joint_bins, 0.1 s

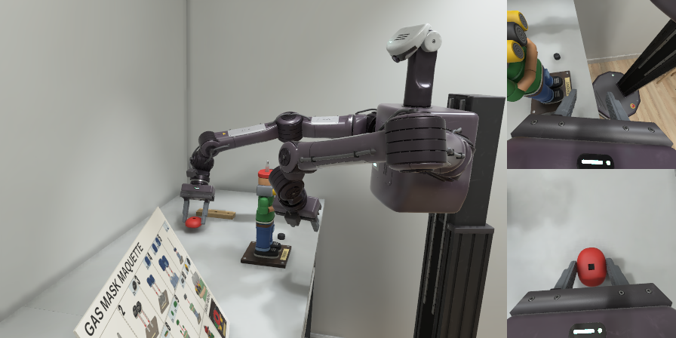R joints 89 22 -115 32 -58 46 -146, 685 -228 37, 9 46 -88, 98 -21 0, 54. L joints 113 55 -120 119 -45 41 -135, 359 77 142, -34 -61 -72, -87 49 0, 55. Torso joints 648. Base. Camera 548 1139 536, -4 -97 -22, -100 4 3

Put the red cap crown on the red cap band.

135 142 140 154 121 114 134 103 128 128 128 128 128 128 128 127 128 128 128 128
